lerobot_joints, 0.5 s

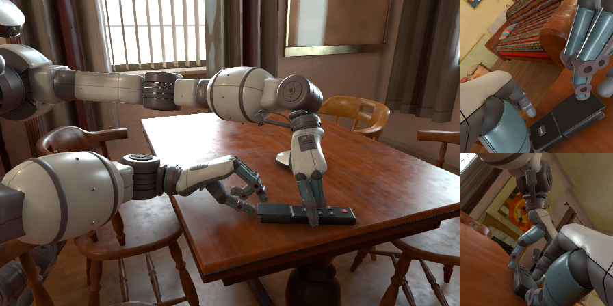R joints 127 51 -100 116 -9 -62 99, 903 -147 39, 74 4 -68, 67 5 74, 6, tips 21 39 153, 24 77 155, 9 54 93. L joints 128 1 -74 34 103 -66 -60, 1022 -144 29, 17 -2 -99, -10 99 -4, 42, tips 21 -15 153, 21 -101 155, 8 -54 91. Torso joints 177. Camera 930 -784 403, -12 92 -37, 99 12 0
{"right_j1.pos": 126.7, "right_j2.pos": 51.0, "right_j3.pos": -100.2, "right_j4.pos": 115.6, "right_j5.pos": -8.6, "right_j6.pos": -62.0, "right_j7.pos": 99.2, "right_grip.pos": 5, "right_thumb_x.pos": 21.5, "right_thumb_y.pos": 39.1, "right_thumb_z.pos": 153.4, "right_index_x.pos": 23.6, "right_index_y.pos": 77.1, "right_index_z.pos": 154.6, "right_middle_x.pos": 8.5, "right_middle_y.pos": 54.4, "right_middle_z.pos": 93.3, "left_j1.pos": 128.2, "left_j2.pos": 0.9, "left_j3.pos": -74.5, "left_j4.pos": 34.5, "left_j5.pos": 102.8, "left_j6.pos": -65.7, "left_j7.pos": -59.8, "left_grip.pos": 35, "left_thumb_x.pos": 20.9, "left_thumb_y.pos": -14.7, "left_thumb_z.pos": 152.7, "left_index_x.pos": 21.5, "left_index_y.pos": -100.8, "left_index_z.pos": 154.6, "left_middle_x.pos": 8.4, "left_middle_y.pos": -53.9, "left_middle_z.pos": 91.4, "t1.pos": 176.8}

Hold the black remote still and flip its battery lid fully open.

{"right_j1.pos": 126.1, "right_j2.pos": 50.6, "right_j3.pos": -100.0, "right_j4.pos": 115.3, "right_j5.pos": -9.1, "right_j6.pos": -62.7, "right_j7.pos": 99.4, "right_grip.pos": 5, "right_thumb_x.pos": 21.7, "right_thumb_y.pos": 38.4, "right_thumb_z.pos": 153.2, "right_index_x.pos": 23.0, "right_index_y.pos": 76.8, "right_index_z.pos": 154.6, "right_middle_x.pos": 8.5, "right_middle_y.pos": 53.8, "right_middle_z.pos": 92.6, "left_j1.pos": 127.5, "left_j2.pos": 1.3, "left_j3.pos": -73.5, "left_j4.pos": 35.6, "left_j5.pos": 103.9, "left_j6.pos": -69.8, "left_j7.pos": -59.3, "left_grip.pos": 35, "left_thumb_x.pos": 20.9, "left_thumb_y.pos": -14.9, "left_thumb_z.pos": 152.7, "left_index_x.pos": 21.1, "left_index_y.pos": -101.5, "left_index_z.pos": 154.6, "left_middle_x.pos": 8.4, "left_middle_y.pos": -54.0, "left_middle_z.pos": 92.8, "t1.pos": 176.9}
